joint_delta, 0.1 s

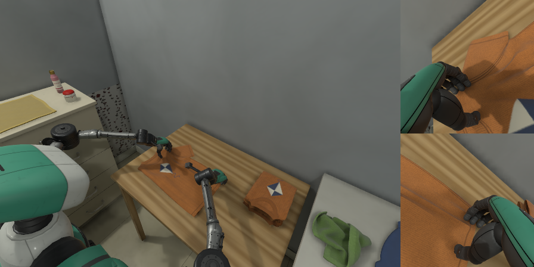R joints 100 47 -88 91 55 -60 54, 682 -190 17, 5 1 -100, 100 -1 5, 48, tips 15 16 124, 21 78 125, 4 78 125, -13 79 122, -28 81 109. L joints 108 42 -99 89 58 -56 60, 686 159 18, 6 -2 -100, -100 0 -6, 48, tips 15 -15 124, 21 -78 125, 4 -78 125, -13 -79 122, -27 -81 109. Torso joints 127. Base. Camera 165 -473 812, 63 46 -63, 61 -79 3

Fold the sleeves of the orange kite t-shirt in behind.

R498498499497499502499501t500499500i500499500m500500500r500499500l500500500 L497498500497499502500500t500500500i500500500r500500500l500500500 B500500500
